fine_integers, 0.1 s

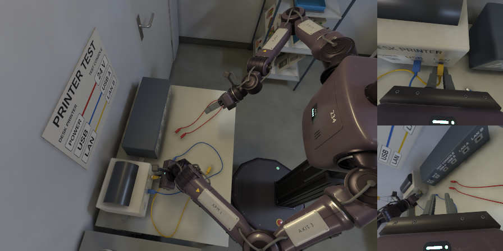R 485 -117 196, 75 32 -59, -19 -74 -64, 23. L 663 173 60, 58 0 -81, 0 -100 0, 14. Base. Camera 491 409 1027, 7 -47 -88, -99 -15 0
48544,-11704,19586,-23104,6145,-9626,2279,66304,17268,5970,29909,14,9559,1379,0,0,0

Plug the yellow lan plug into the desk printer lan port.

48516,-11700,19601,-23108,6146,-9622,2279,67319,17352,6034,29914,104,9618,0,14,2,0
